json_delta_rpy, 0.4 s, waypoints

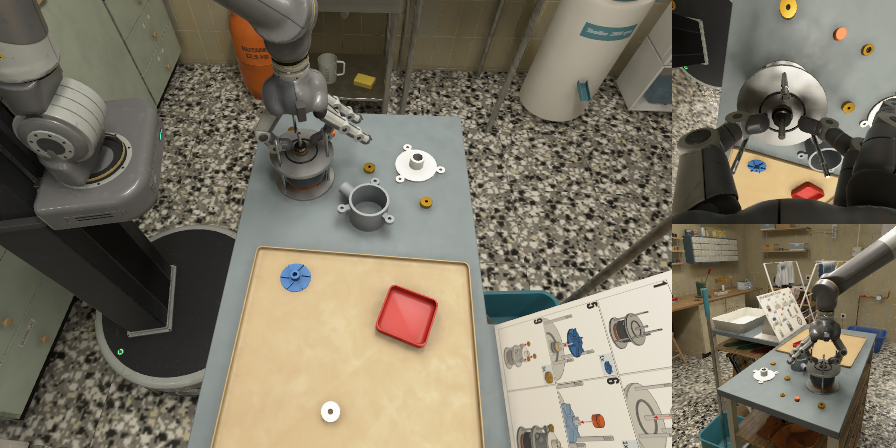R 475 -32 964, 0 0 -100, 99 11 0, 35, tips 0 -30 158, 30 124 158, 0 28 160, -30 124 157. Camera 476 -603 1563, 6 53 -85, 99 -14 -2

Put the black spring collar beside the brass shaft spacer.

{"arm": {"position": {"x": -0.2, "y": 0.3, "z": 0.0}, "rotation": {"roll": -0.1, "pitch": 0.0, "yaw": 0.9}, "grip": 0.16, "thumb": {"thumb_x": 0.0, "thumb_y": 5.0, "thumb_z": 0.0}, "index": {"index_x": 0.0, "index_y": 1.0, "index_z": -1.0}, "middle": {"middle_x": 0.0, "middle_y": -5.0, "middle_z": 0.0}, "ring": {"ring_x": 0.0, "ring_y": -0.1, "ring_z": 0.1}}}
